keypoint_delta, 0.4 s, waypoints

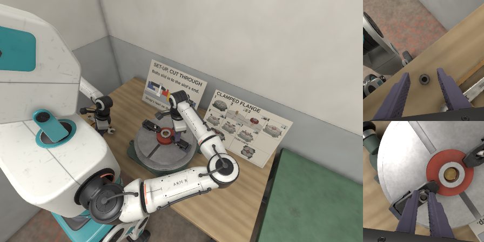R 15 692 468, 0 100 1, -22 -1 98, 18. L -434 811 527, -37 91 -17, -44 -1 90, 54. Base. Camera 862, 4 77 64, 100 -6 0

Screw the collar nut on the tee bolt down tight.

R500501501476499521520500477 L499499500 B500500500
